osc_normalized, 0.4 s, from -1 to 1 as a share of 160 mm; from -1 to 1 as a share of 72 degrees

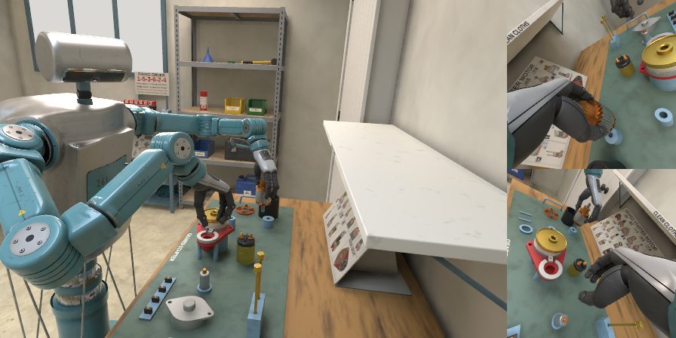R 499 -127 972, 0 1 -100, 71 70 0, 27, tips 15 26 124, 23 68 126, 7 68 125. L 591 170 943, 0 0 -100, -64 77 0, 43, tips 16 -17 124, 24 -76 125, 5 -74 125. Base. Camera 689 -817 1327, -13 95 -30, 99 15 4

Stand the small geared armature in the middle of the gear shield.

[0.000, 0.000, 0.000, 0.000, 0.000, 0.000, 0.42, 0.000, 0.000, 0.000, 0.000, 0.000, 0.000, 0.000, 0.000, 0.000, -0.318, -0.367, 0.220, 0.000, 0.000, 0.000, 0.42, 0.000, 0.000, 0.000, 0.000, 0.000, 0.000, 0.000, 0.000, 0.000, 0.000, 0.000, 0.000]
